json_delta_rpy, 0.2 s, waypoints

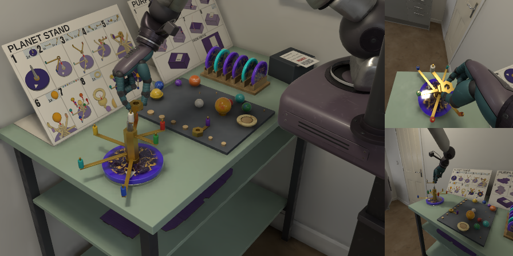R 479 270 192, -28 9 -96, 32 95 0, 13, tips 15 27 124, 15 66 125, 7 45 62, -10 43 56, -22 42 51. Base. Camera -308 833 764, 60 -57 -56, -69 -72 0

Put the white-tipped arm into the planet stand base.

{"arm": {"position": {"x": 4.9, "y": 18.8, "z": -2.1}, "rotation": {"roll": 0.0, "pitch": 0.1, "yaw": 4.7}, "grip": 0.00, "thumb": {"thumb_x": 4.1, "thumb_y": 33.7, "thumb_z": -13.9}, "index": {"index_x": 7.0, "index_y": -34.3, "index_z": -15.8}, "middle": {"middle_x": 0.0, "middle_y": -0.5, "middle_z": 0.3}, "ring": {"ring_x": 0.2, "ring_y": -0.5, "ring_z": 0.1}, "little": {"little_x": 0.6, "little_y": -0.8, "little_z": 0.3}}, "base": {"forward": 0.0, "left": -0.1, "turn_left": 0.0}}
